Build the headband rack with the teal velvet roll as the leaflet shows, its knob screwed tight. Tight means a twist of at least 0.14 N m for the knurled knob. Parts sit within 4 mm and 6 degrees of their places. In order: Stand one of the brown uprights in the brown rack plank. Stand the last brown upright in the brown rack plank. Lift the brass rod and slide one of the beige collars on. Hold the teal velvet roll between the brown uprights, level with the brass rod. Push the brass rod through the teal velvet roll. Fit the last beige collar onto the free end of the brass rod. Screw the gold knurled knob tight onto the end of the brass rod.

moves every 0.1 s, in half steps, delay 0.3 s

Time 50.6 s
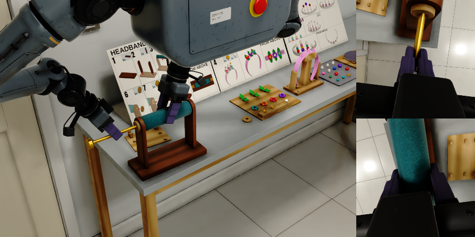C533 R483684534469593480447500585046e576618568 L450683513542587526553500415010e387603431

hold
hold
hold
L500500500500500500535
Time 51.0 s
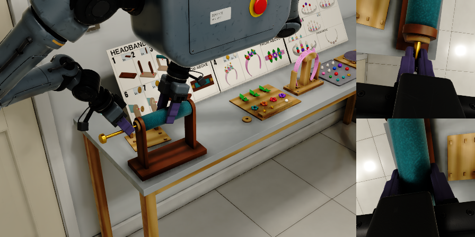C533 R483684534469593480447500585046e576618568 L457683518542587526553500415010e390607437

hold
hold
hold
hold
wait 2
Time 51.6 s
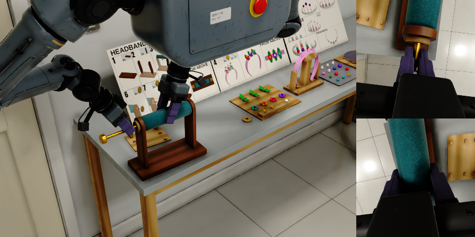C533 R483684534469593480447500585046e576618568 L457683518542587527553500415018e390608437

hold
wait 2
L496502498504500495500
L492502496508500487500
L486502490513500477500
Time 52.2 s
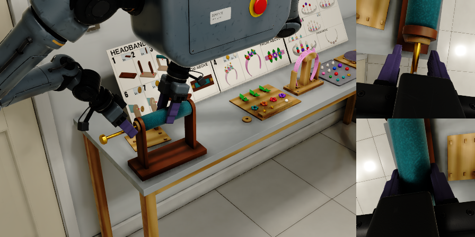C533 R483684534469593480447500585046e576618568 L457683518542587526553500415045e390608437

L482500488520500468500
L476498485524498460500
L471498481528498455500
L468498480531500453500
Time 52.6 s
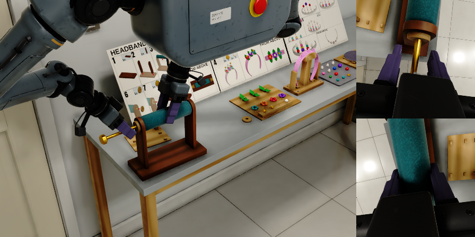C533 R483684534469593480447500585046e576618568 L456683517551580531553500415045e389605431

L468496480531500453500
L466494482531498453500
L467494479530498454500
L470496479526500456500
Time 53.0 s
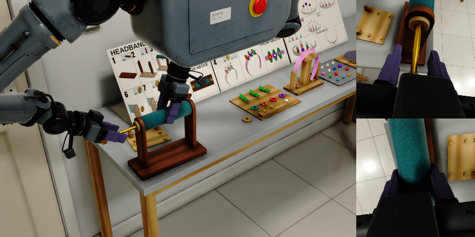C533 R482684534469593480447500585046e576618568 L450683513572553545553500415045e390601421

L476496485523500463460
L483496489517500475460
L490498492509500485460
L493498497504500492500
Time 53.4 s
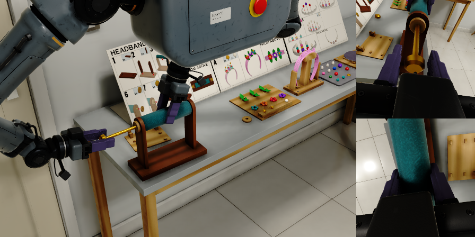C533 R483684534469593480447500585046e576618568 L442682508583515553554500416045e393606422

hold
L500500500500502500464
L500500500
hold
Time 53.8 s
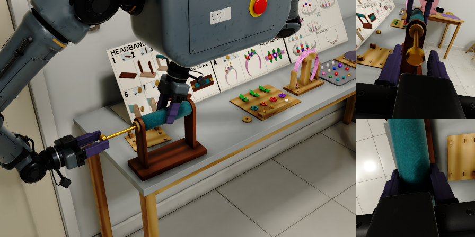C533 R482684534469593480447500585046e576618568 L440681507584499554554500416036e394610427

hold
L502500499500500500500
hold
hold
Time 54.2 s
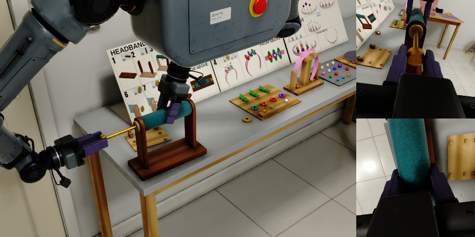C533 R483684534469593480447500585046e576618568 L440681507584499554554500416029e394610427

hold
L512500507
L524498515498500501500
L545498528
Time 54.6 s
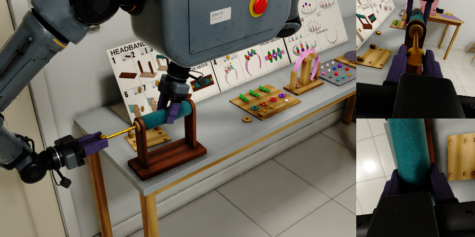C533 R483684534469593480447500585046e576618568 L440681507584499554554501416029e394610427

L558498536
L555498536501500502500
L542498527
L529500519500500500500
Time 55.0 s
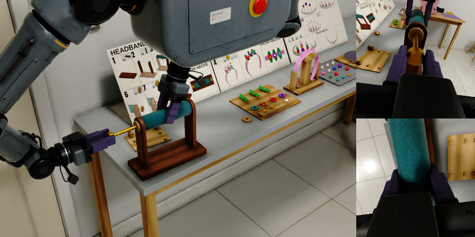C533 R482684534469593480447500585046e576618568 L446681511584500554554500416029e396611427

L524500515
L523500513
L523500513
L519500511
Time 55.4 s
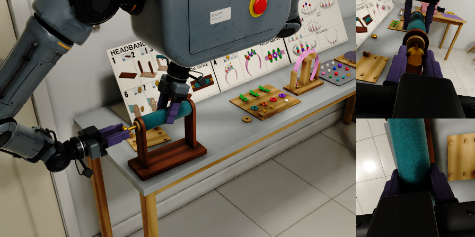C533 R482684534469593480447500585046e576618568 L455681516584500554554501416029e399615428

L517500511
hold
L504500502
hold
